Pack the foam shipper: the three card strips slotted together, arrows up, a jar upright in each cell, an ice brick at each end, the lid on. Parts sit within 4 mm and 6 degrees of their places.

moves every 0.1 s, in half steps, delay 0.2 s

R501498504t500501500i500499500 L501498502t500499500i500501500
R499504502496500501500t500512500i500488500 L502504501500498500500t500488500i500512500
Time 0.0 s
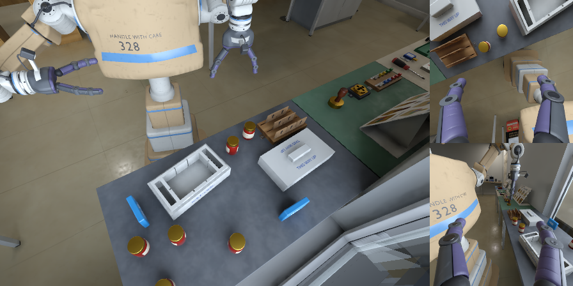C554 R415594377591514539539501408126t500426646i500574647e322609391 L518606400500600500402500481126t500575646i500426647e551528446

R495514497490500503500 L506512500500496500500
R489520493482500503500t500510499i500490499 L520520496499490502500t500489500i500511500
R483520486471500507500t500507499i500490499 L534524490497480505500t500493500i500511500
R480516483465500509500t500506500i500489500e483460499 L543522485495474506500t500494500i500511500
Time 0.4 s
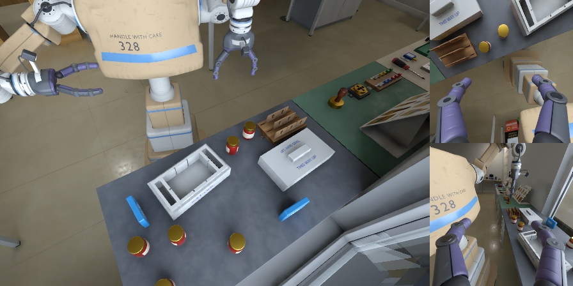C554 R414597376591517538539495408107t500438646i500561647e321607392 L520608399499600500403499477108t500562646i500438647e552530445

R480514483461500510500t500506500i500488500e478452503 L547520484495470506500t500495500i500511500
R480512483461500510500t500506500i500488500e482456501 L548518487497470505500t500494500i500511500
R478510484463498509500t500507500i500488500e485458500 L549516489498470507500t500493500i500511500
R478510482464496511500t500508500i500495500e490458501 L547514490498468507500t500492500i500511500
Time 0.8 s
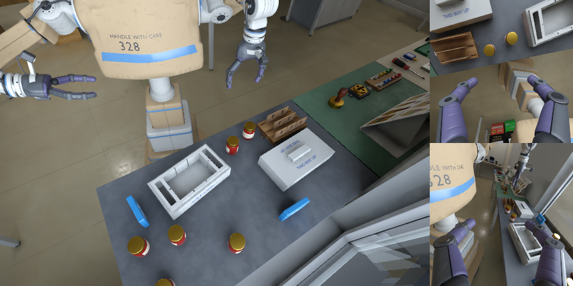C554 R410601371589532531540473413086t500446646i500548647e316599392 L530613396495600497410494458087t500555646i500451647e558536446

R480510481464496511500t500508500i500495500e493462498 L545514490498470507500t500492500i500512500
R478512482462496512500t500508500i500496500e490464503 L545516490498470507500t500492500i500512500
R478510484462494512500t500508500e492464500 L544516493500468506500t500492500i500512500
R478510484464494513500t500501500i500493499e492462502 L543514495500468506500t500493500i500512500
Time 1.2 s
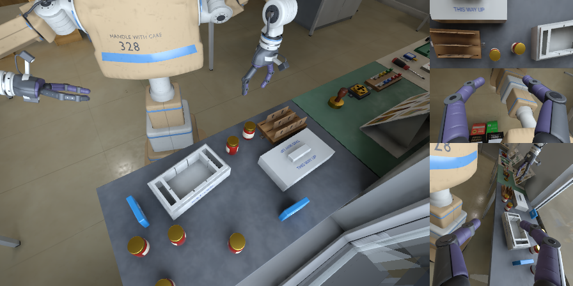C554 R405604367586546523546453424069t500455646i500540647e313590393 L540617393489599495422488438063t500545647i500465647e564542449

R480510483466494512500t500511499i500479496 L540512494500470506500t500489500i500513500
R480510483464494513500t500506499i500492499 L540514494500470506500t500488500i500511500
R480512483465492515500t500501500i500506501e498474501 L541514496500470506500t500487499i500506499
R478512484467490514500e497472503 L541514498500470506500t500487499i500504499
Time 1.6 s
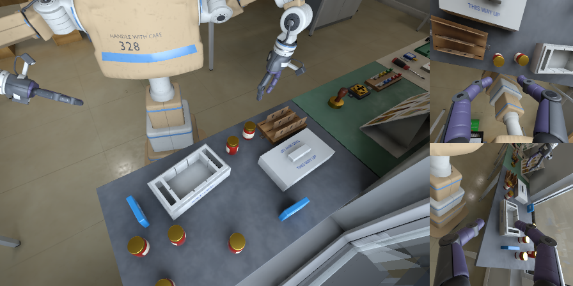C554 R400608361579560512555438444045t500465645i500527645e312584394 L550621391485599492442485420034t500530647i500481647e567546450

R478510484467490514500e499476504 L539514499500470508500t500497499i500506498
R480510483465490517500e500478500 L537514499500470508500t500491497i500518494
R480510483465490517500e498482501 L537516499500470508500t500496500i500500501
R480512483467490516500e497484503 L535516500502470508500t500498501i500495502
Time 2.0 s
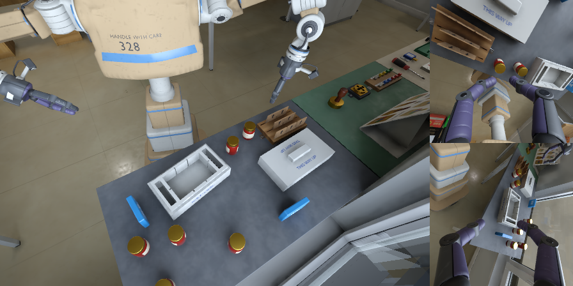C554 R396611357572569502565434463060t500461646i500537646e311579395 L558625390481598489460482410018t500522645i500488645e570551452

R478514484470490518500e501484502 L536516502503470510500t500499502
R478512482468488520500 L537516504503470510500
R478512484468488520500 L537516504503472510500e509524495
R478514484468488520500e501488502 L535516504503470510500
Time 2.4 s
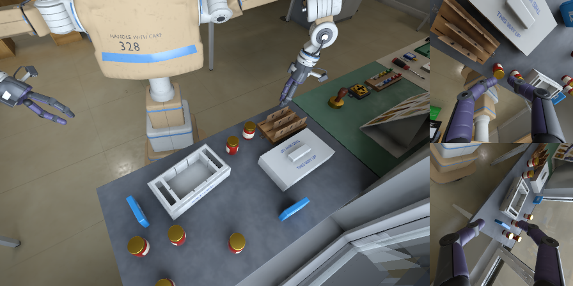C554 R391614352562578489577437487060t500461646i500538646e310576396 L567629390476596487485483403018t500518646i500484647e572555453

R480514483470488519500e499488502 L533516505505470509500
R480514483470486519500 L533518505505470509500
R478516482471486521500 L533520507505470509500
R478516482472486523500 L531520507505470509500
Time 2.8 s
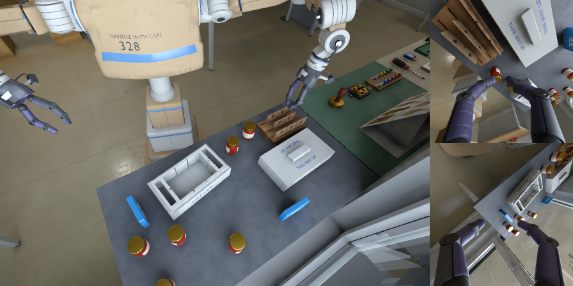C554 R387618348553582478584446506060t500461646i500538646e310574397 L573633391472595484505485401018t500517646i500483647e573560452

R478518484472486523500 L530520510505472511500
R479520486473486523500 L528522510505472511500
R478522484474488525500 L529526512505472511500
R478524482474486525500 L529534514505472511500
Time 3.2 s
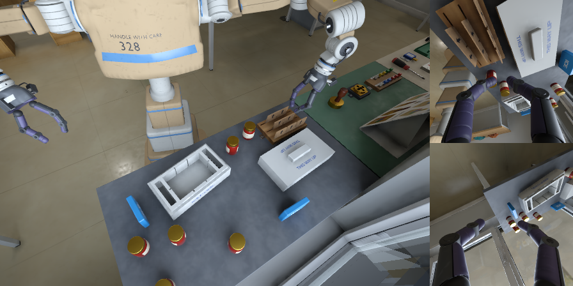C554 R382622344542584466590464524060t500461646i500538646e310574397 L580638392468593482527491404018t500517646i500483647e574563451

R480526481474486525500 L526540515507472510500
R480536483476488524500 L519546515507476508500
R481546485478488523500 L514552512504482507500e508540493
R482552489481490520500 L509550508501488504500e504542493
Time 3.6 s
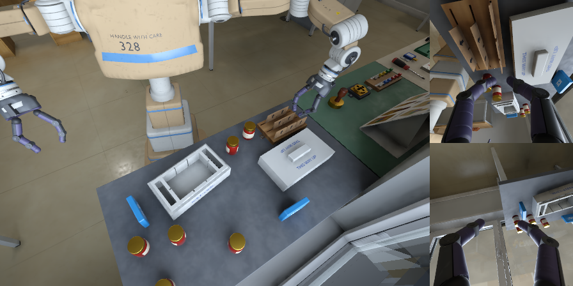C554 R377630338530583453591490540060t500461646i500538646e310576396 L586648395464591480547499412018t500517646i500483647e575568450

R488550495489494512500 L504538505501494502500e504532493
R494538500495498506500 L499522502
R496522501 L497512503
R499510502 L497504503
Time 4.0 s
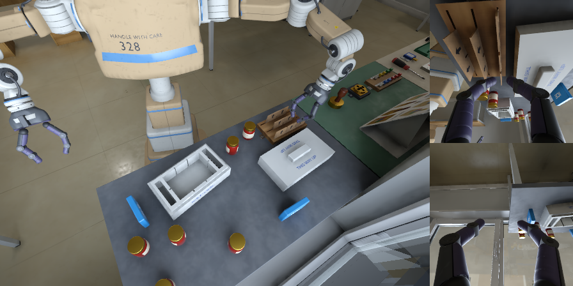C554 R375640337525582449590500544060t500461646i500538646e310581396 L587657396463591479551501414018t500517646i500483647e576575449

hold
hold
L498498501
hold
hold
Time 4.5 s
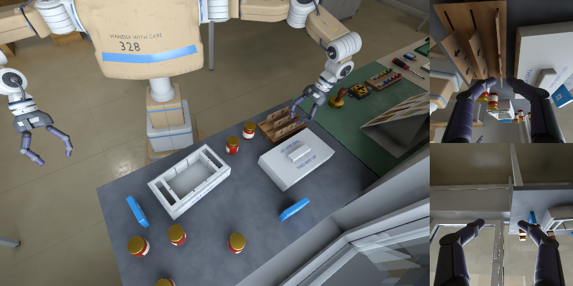C554 R375641337525582449590500544060t500461646i500538646e310581396 L587657396463591479551501414018t500517646i500483647e576576449

hold
hold
L497494503
R497496503 L495492504
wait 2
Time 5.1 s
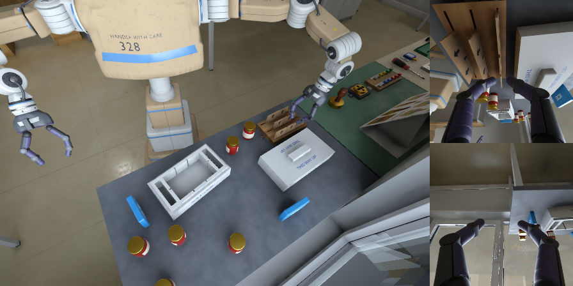C554 R375641337525582449590500544060t500461646i500538646e310581396 L587657396464591479551500414018t500517646i500483647e576575450

hold
L497504503
L497516503
L499530502
L499540502
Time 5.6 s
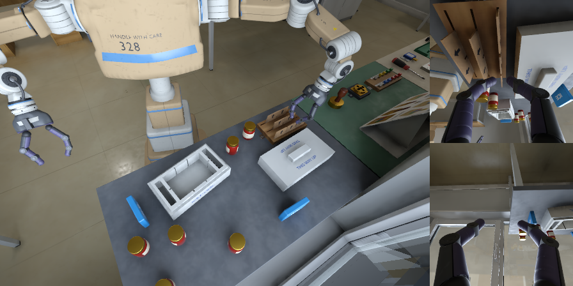C554 R375641337525582449590500544060t500461646i500538646e310581396 L587658396463591479551501414018t500517646i500483647e576576450

L499538502500498500500
L499528502t500494500i500505500
L498518501
L498510501t500494500i500505500
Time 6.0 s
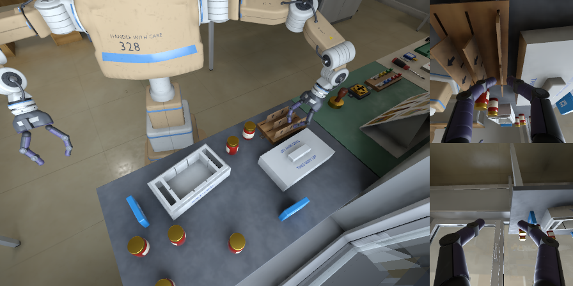C554 R375641337525582449590500544060t500461646i500538646e310581396 L587666396463591479551501414018t500517646i500483647e576580448

Lt500494500i500505500
L499498502t500494500i500505500
Lt500495500i500505500
Lt500499499i500501499
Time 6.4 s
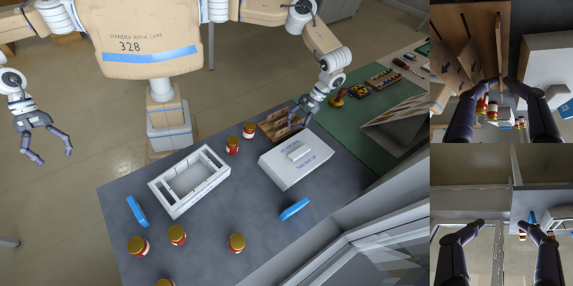C554 R375641337525582449590500544060t500461646i500538646e310581396 L587669396463591479552501414002t500508646i500490647e576581448

Lt500490495i500515493
Lt500481489i500528483
Lt500475484i500536475
Li500535476
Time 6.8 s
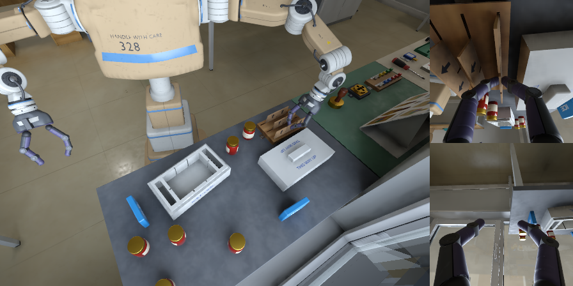C554 R375641337525582449590500544060t500461646i500538646e310581396 L587669396463591479552501414000t500506646i500492646e576581448

L496494501
L496482501t500477486
L496468501
L489448497
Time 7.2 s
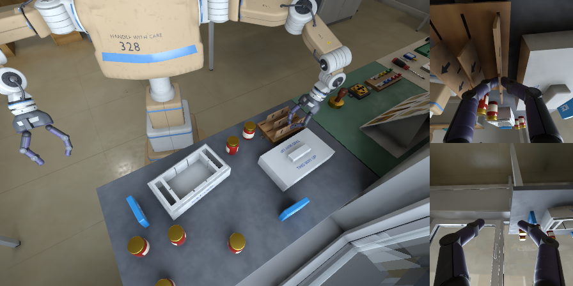C554 R375641337525582449590500544060t500461646i500538646e310581396 L587668396463591479552501414000t500505645i500492646e576580449

L476432489
L449434476500498500500
L423446461500496500500
L411460454500496500500
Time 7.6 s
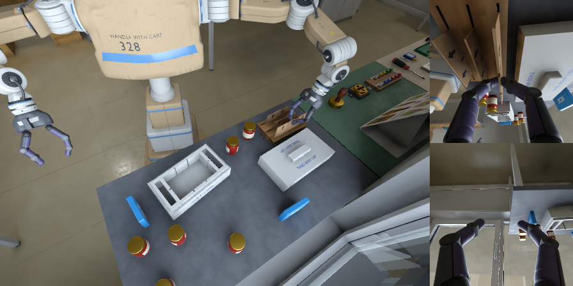C554 R375641337525582449590500544060t500461646i500538646e310581396 L582656393464591478552500415000t500505645i500492646e576576452

L408470451500496500500
L405478449499496502500
L406482451499496502500
L403484450499496502500
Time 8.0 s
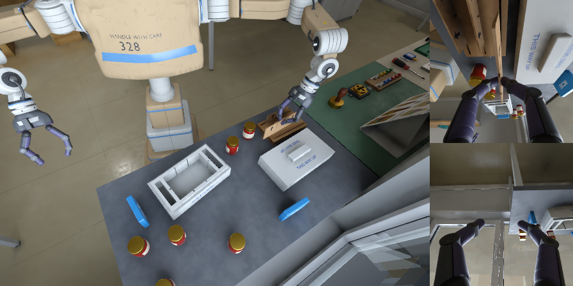C554 R375641337525582449590500544060t500461646i500538646e310581396 L565650383465591477555500416000t500505645i500492646e576574451

L403486448501496502500
L403488448500496500500
L408490451498496501500
L406490451498494501500
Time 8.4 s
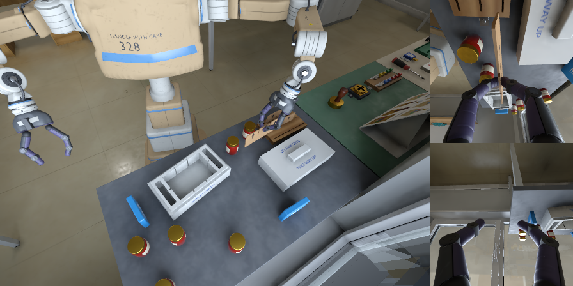C554 R375641337525582449590500544060t500461646i500538646e310581396 L542647370466591476558500418000t500505645i500492646e573573440

L405490449
L405492449498496501500
L405492447499494502500e449492430
L406492451
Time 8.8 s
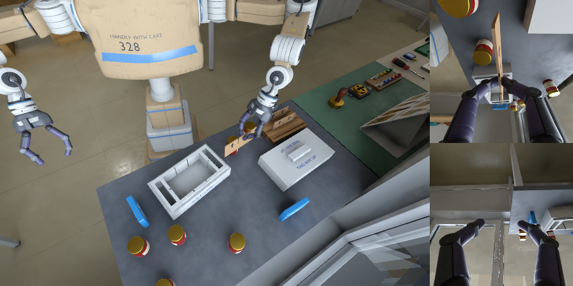C554 R375641337525582449590500544060t500461646i500538646e310581396 L524646360467591475560500420000t500505645i500492646e565572426

L406494451498496501500
L405496449498494501500
L408494451500494500500
L408496451500496500500
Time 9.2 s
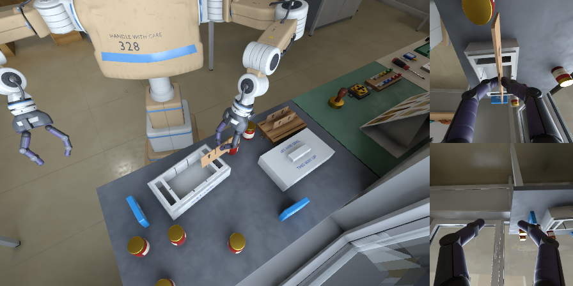C554 R375641337525582449590500544060t500461646i500538646e310581397 L501645347467591473564500423000t500505645i500492646e552571412

L410500452498496499500
L433510466498496499500
L458520479498496501500
L485520492
